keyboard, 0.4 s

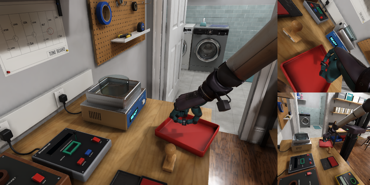R 154 393 523, 4 98 17, -97 0 22, 4, tips 17 33 106, 18 60 108, 6 44 64, -10 42 58, -22 41 52. Camera 438, -1 45 89, 100 2 0

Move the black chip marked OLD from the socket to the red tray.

> f25 s1 x4
